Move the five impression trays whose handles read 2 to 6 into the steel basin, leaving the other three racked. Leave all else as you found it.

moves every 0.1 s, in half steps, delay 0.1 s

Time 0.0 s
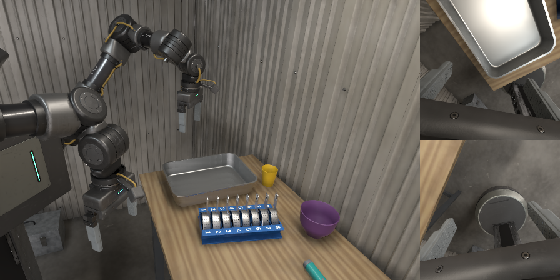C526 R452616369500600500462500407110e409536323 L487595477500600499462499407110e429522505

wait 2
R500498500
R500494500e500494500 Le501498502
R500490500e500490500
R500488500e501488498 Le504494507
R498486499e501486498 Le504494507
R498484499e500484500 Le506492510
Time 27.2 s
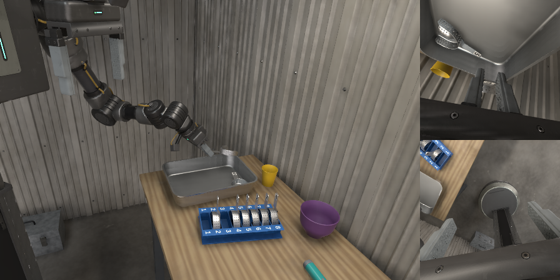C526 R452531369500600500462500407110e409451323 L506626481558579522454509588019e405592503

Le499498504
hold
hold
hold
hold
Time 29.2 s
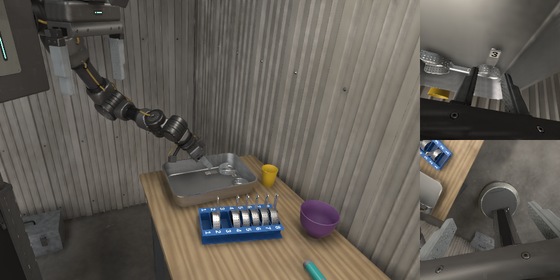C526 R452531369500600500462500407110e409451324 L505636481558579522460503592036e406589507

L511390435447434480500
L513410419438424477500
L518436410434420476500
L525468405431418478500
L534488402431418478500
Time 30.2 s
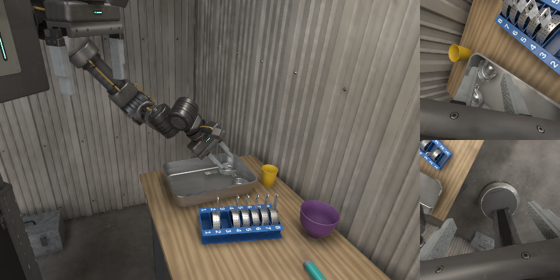C526 R452531369500600500462500407110e409451324 L520609435562577515440559446036e439584484

L552510423430422483500
L547512432433426486500
L542512445441436488500
L529512462459456491500
L521508477477474494500
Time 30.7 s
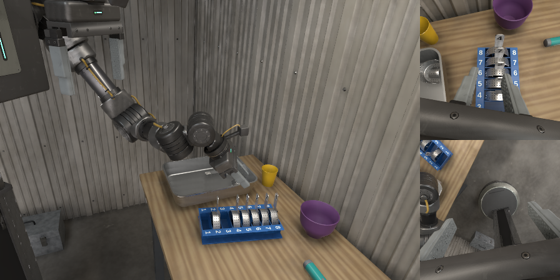C526 R452531369500600500462500407110e409451324 L534612415563577510503511401036e442585451

L511504490
L502502499498498499500
hold
hold
L500526500
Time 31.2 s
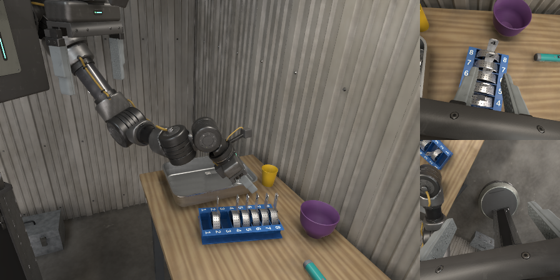C526 R452531369500600500462500407110e409451323 L537613412564577509514500401036e441584444

L500550500
L498554499
L500540500
L499524502
L498510499500500500464
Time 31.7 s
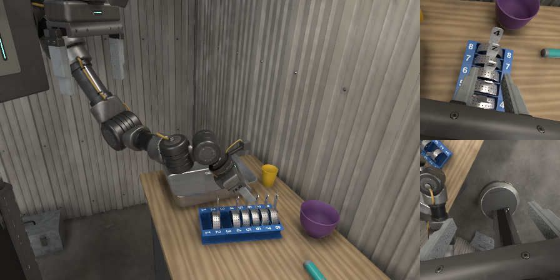C526 R452531369500600500462500407110e409451323 L537623412564577509514500401036e437587442

hold
hold
hold
hold
hold
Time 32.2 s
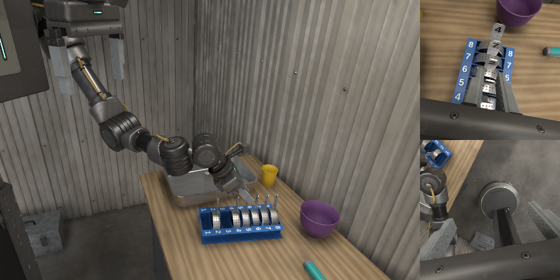C526 R452531369500600500462500407110e409451323 L536624412563577509514500401019e436587441

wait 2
L500470500
L499440502
L499420502502502501500
L498416506506506502500
L497440520520522503500
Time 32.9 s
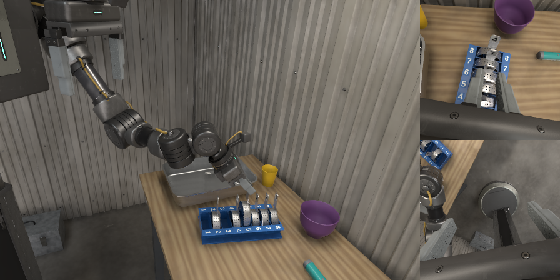C526 R452531369500600500462500407110e409451323 L536613412564577509514501401019e440585444

L496470538538540506500
L493490558555560510500
L489498572566574515500
L480506582572580517500
L471510585572584517500
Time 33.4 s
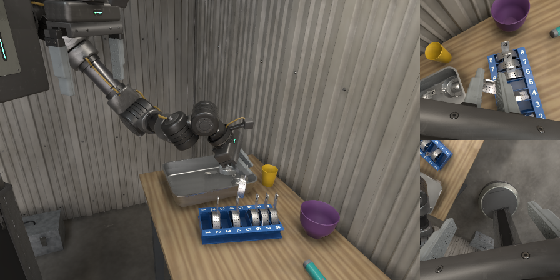C526 R452531369500600500462500407110e409451323 L535605424563577512471538412019e446582463

L456522588572584519500
L443532584572582519500
L429540580572582519500
L422546577571582521500
L418548567568582524500
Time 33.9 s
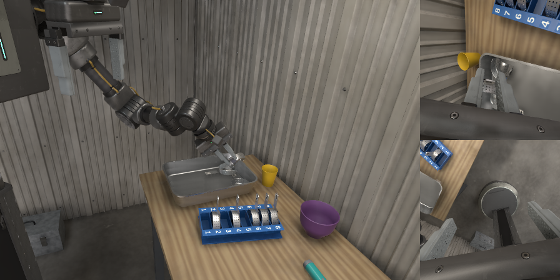C526 R452531369500600500462500407110e409451323 L522612447561577517422562497019e432587488

L418548559570582525500
L426546546568582524500
L434540536564578525500
L448534525552562522500
L465524516538544514500
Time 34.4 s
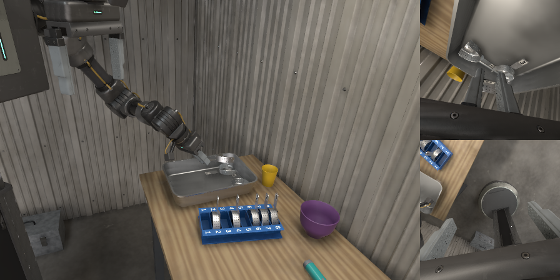C526 R452531369500600500462500407110e409451323 L501624462558578521446519582019e417585508

L482512506518524509500
L494504500505508503500
hold
hold
hold
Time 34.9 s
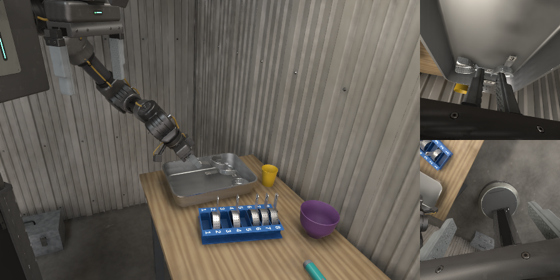C526 R452531369500600500462500407110e409451323 L496628464558579522464500593019e417583512

hold
L501528498
L501558498
L502568501e538472512
L500566500e525488498
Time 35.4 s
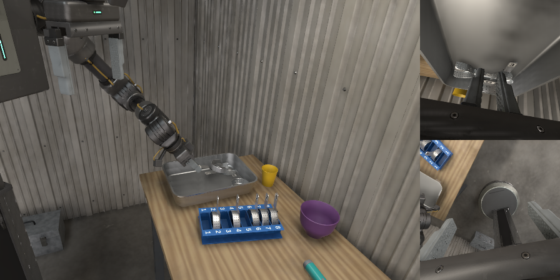C526 R452531369500600500462500407110e409451323 L496634463558578523463500593019e422579515

L496554499e520492495
L498536501500500500517e516494496
L498522499e507500496
L500512500
hold
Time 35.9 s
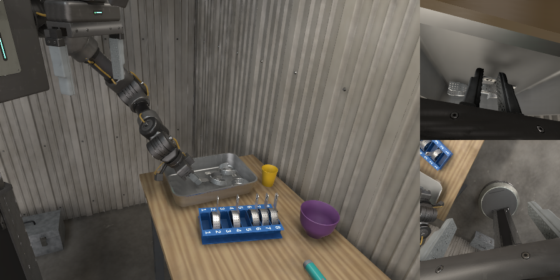C526 R452531369500600500462500407110e409451324 L496647463558579523463500593029e427577514

L500496500
L500470500
L501442498498498499500
L508416492491490496500
L516406488481476493500
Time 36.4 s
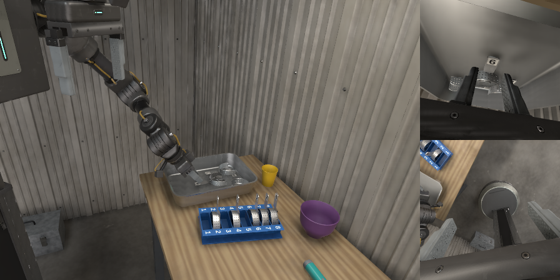C526 R453531369500600500462500407110e409451324 L497641463557579522463501593036e425577515

L529428477466456487500
L539460461451436481500
L552482443442426476500
L559494433438424475500
L563494426436424477500
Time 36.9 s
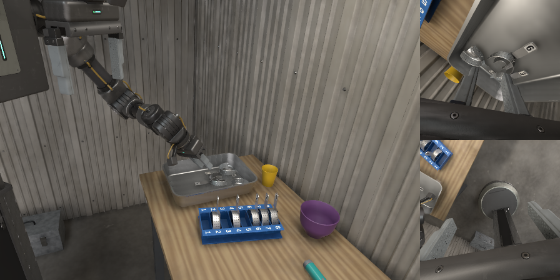C526 R452531369500600500462500407110e409451324 L505626455559579520430537560036e422586503

L565490420435424479500
L565484418435424479500
L567478418435422481500
L568476423435424481500e537502386
L567474427435424481500e529496382
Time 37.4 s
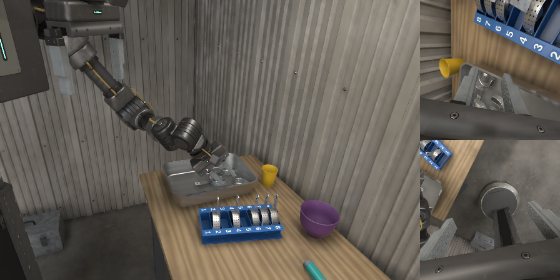C526 R452531369500600500462500407110e409451324 L523622434561578516428563470036e436587480

L561474433432424482500e524490384
L555472442432426484500
L545474454434426485500
L539478463438430486500
L529484477451446491500
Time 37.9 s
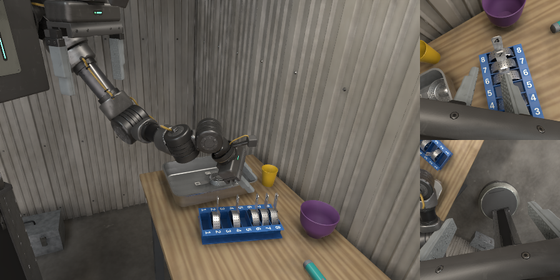C526 R452531369500600500462500407110e409451324 L539615417563577511484527405036e442584449

L520488487467462493500
L510496494483480495500
L502498499494494498500
hold
hold
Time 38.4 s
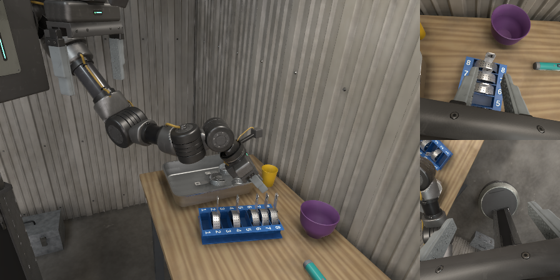C526 R452531369500600500462500407110e409451324 L544613413564576509515500401036e443581438

L498526499
L498552499
L498554499
L500538500
L498524499
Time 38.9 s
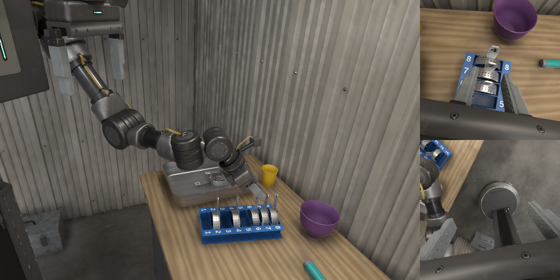C526 R452531369500600500462500407110e409451323 L544621413564576509515500401036e440583436

L500510500500500500464
hold
hold
hold
hold
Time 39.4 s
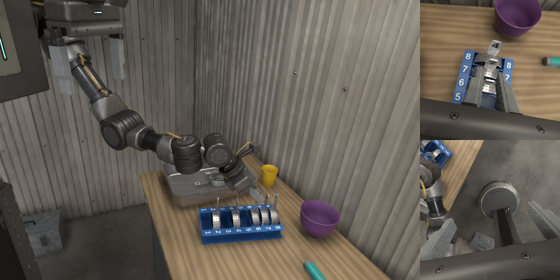C526 R452531369500600500462500407110e409451323 L544624413564577509515500401019e440583436

hold
L498470501
L498438501
L499418502
L498416506
L489438520502502501500
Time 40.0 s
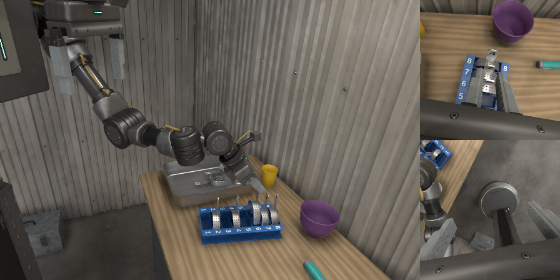C526 R452531369500600500462500407110e409451323 L543613414564576509514500401019e442582438

L476468537506506502500
L460488558519520505500
L444496570535540509500
L429500580552560514500
L419502588565576519500
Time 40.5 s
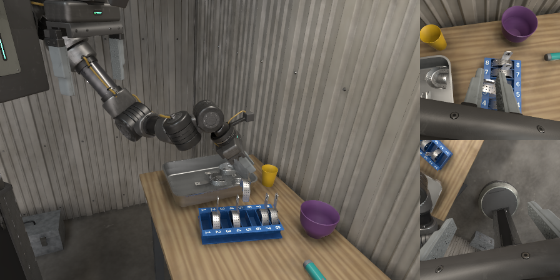C526 R452531368500600500462500407110e409451323 L535604425563577510498514401019e444584457

L409506594571584523500
L401508592571586523500
L396518588569588522500
L397528582568588524500
L399540575566588524500
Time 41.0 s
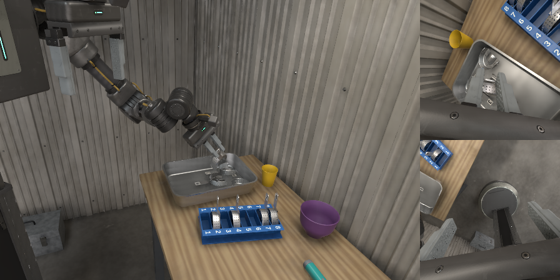C526 R452531369500600500462500407110e409451323 L511606449558580514431557455019e432585494

L405548568564588525500e409504571
L412552557562588525500e414500560
L419554547562588525500e419496549
L429552535559590526500e428496537
L439546525555586525500e442496524
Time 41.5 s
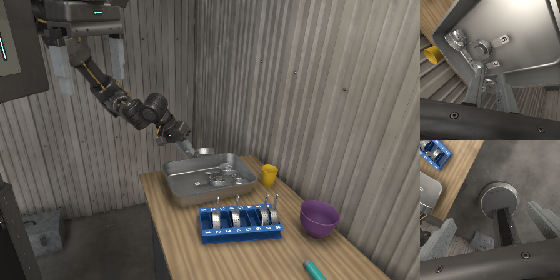C526 R452531369500600500462500407110e409451323 L486619466552584517423537553019e408586512

L455538515544570522500
L471526507531550515500
L485514502516526508500
hold
hold
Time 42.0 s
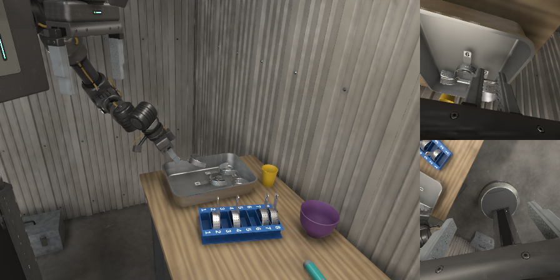C526 R452531369500600500462500407110e409451323 L476628470548586519463500593019e398585516

hold
L500528500
L500556500
L500568500501502498500
L502564501
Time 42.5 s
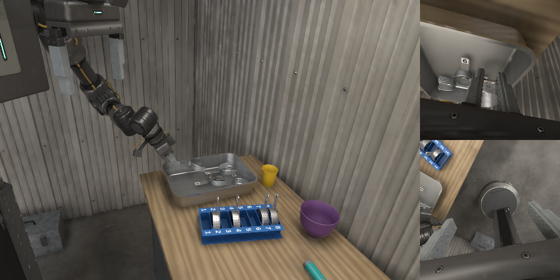C526 R452531369500600500462500407110e409451324 L475634470548586519463500593019e396587514

L500554500500500500500
L498538499500500500517
L498524499e490510485
L499512498e488512484
L498504499e493504494
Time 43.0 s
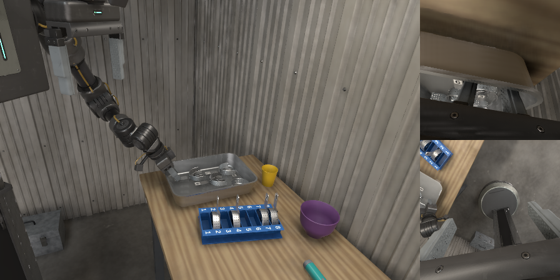C526 R452531369500600500462500407110e409451323 L476647470549585519464500593036e394589511

L500496500e499500502
L500470500
L502440499
L514412495498498499500
L530392489496492499500
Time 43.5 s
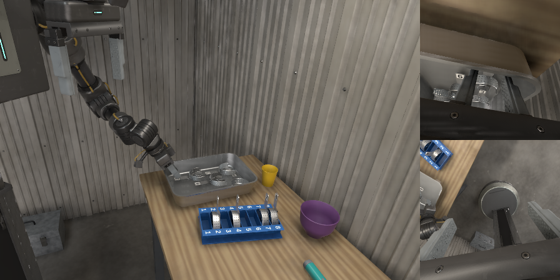C526 R452531369500600500462500407110e409451324 L476641470548585519464500593036e395588513

L549386480485474494500
L565396472473454487500e582500470
L582426464460432481500
L594456459448418476500
L605480449443412474500
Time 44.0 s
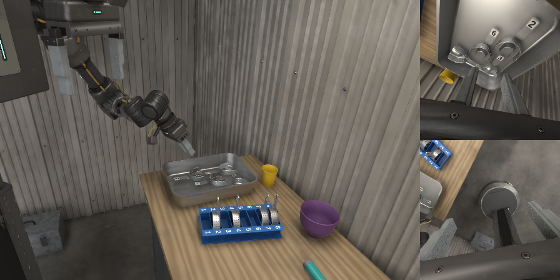C526 R452531369500600500462500407110e409451324 L490615464550585518437522574036e411588507

L610492442441410474500
L614498437439412473500
L618498430437412473500
L615500425436414477500
L616498423434414476500e554488336
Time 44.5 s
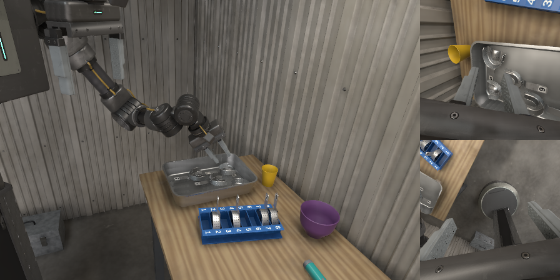C526 R452531369500600500462500407110e409451324 L520612448556582515420558483036e432589482

L610500422432414476500
L599500423433414478500
L586502424433416480500
L575502427435420481500
L557504432446436484500
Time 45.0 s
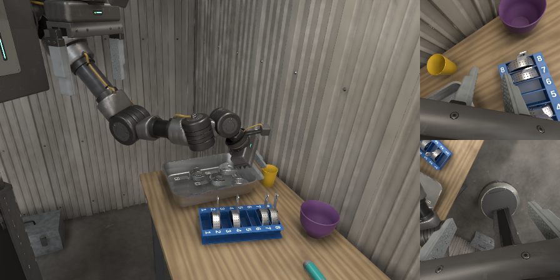C526 R452531368500600500462500407110e409451324 L549612427561579511478530407036e445579438

L540502442462456488500
L519502466479478492500
L505502489492492498500
hold
hold
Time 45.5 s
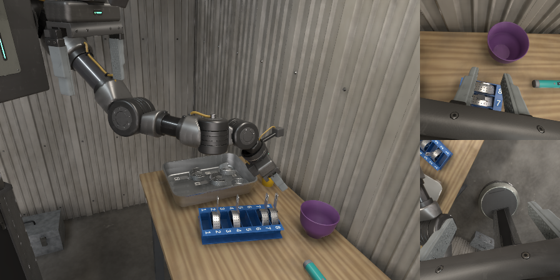C526 R452531369500600500462500407110e409451323 L559612415563577510515500401036e451567424

hold
hold
L501526498
L500550500500502500500
L500552500
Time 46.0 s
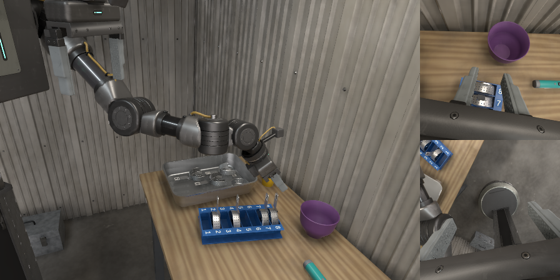C526 R452531369500600500462500407110e409451323 L559614415563577510515500401036e451567424

L501540502
L500524500
L500510500501500498464
hold
hold
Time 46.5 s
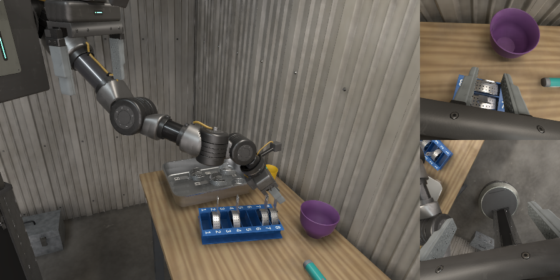C526 R452531369500600500462500407110e409451323 L559624415564576509514500401036e452567425

hold
hold
hold
hold
hold
L498470499
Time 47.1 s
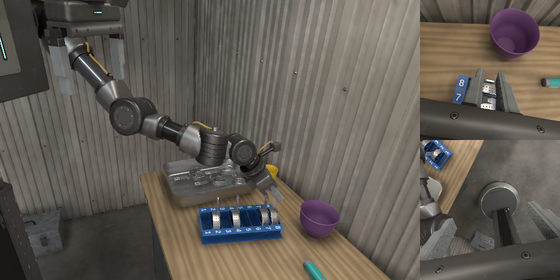C526 R452531369500600500462500407110e409451324 L559624415564576509514500401019e452567425

L499438502
L498414506
L496404515504506501500
L491422543519522505500
L482456574537540510500
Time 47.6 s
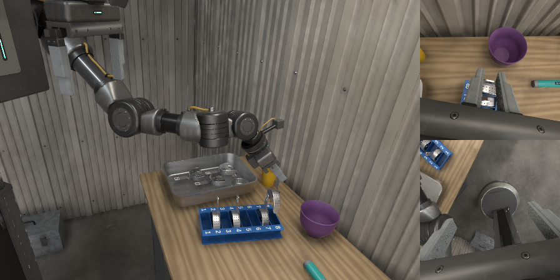C526 R452531368500600500462500407110e409451323 L558605418564576509510503401019e451568425

L465482592554560514500
L444496595566574517500
L420502582569584520500
L401506569569586522500
L385516550569588522500
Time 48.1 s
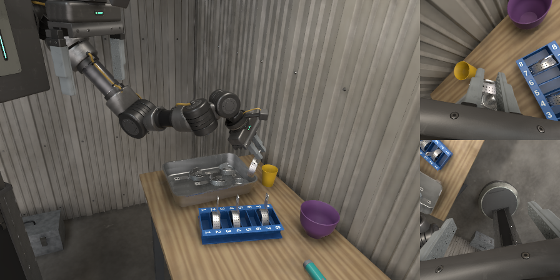C526 R453531369500600500462500407110e409451323 L544601440560579513449550430019e448580453

L379530534568588524500
L375546521568588526500
L375556510565588528500
L380562501563590527500
L386566494561590527500
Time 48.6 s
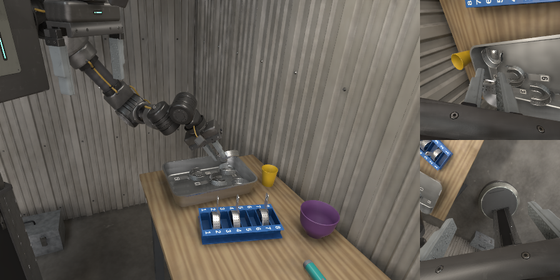C526 R452531369500600500462500407110e409451323 L514610447555582516416553515019e433587489

L397564491559590528500
L409558490555586527500e467502533
L430546492544572522500e477500523
L452532493531552516500
L474518495516526508500
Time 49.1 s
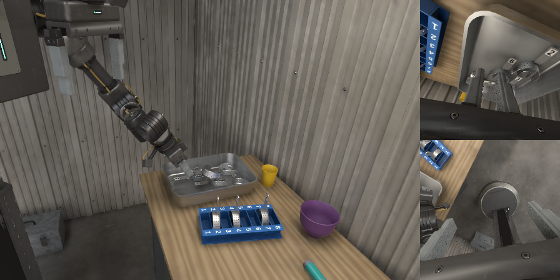C526 R452531369500600500462500407110e409451324 L487626445549585519457505590019e422587501

L492506498505508503500
L500500500
hold
L500504500
L502528501
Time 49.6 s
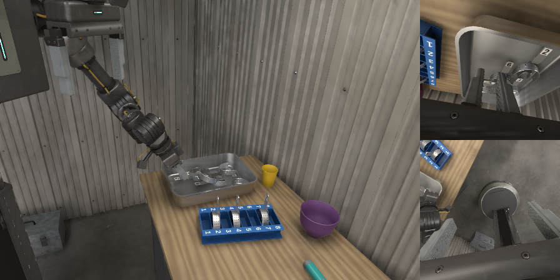C526 R452531369500600500462500407110e409451324 L485628445548586519464500593019e421588501

L500554500
L500566500
L500566500
L498554499
L498538499499500498517
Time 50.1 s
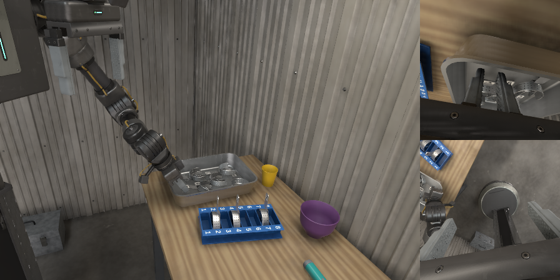C526 R452531369500600500462500407110e409451324 L486643445548586519463500593019e419589500

L499524502
L498514499
L498506499499500502500
L500496500
L498470499
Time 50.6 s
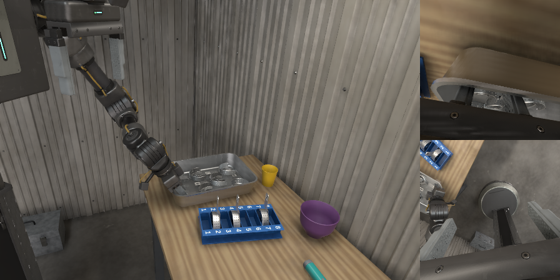C526 R452531369500600500462500407110e409451323 L486648445548586519463500593036e419589500

L499438498500500500540
L493410496500500500540
L483392493500500500540e524482512
L468386487500500500540e534478511
L457392482502500501531
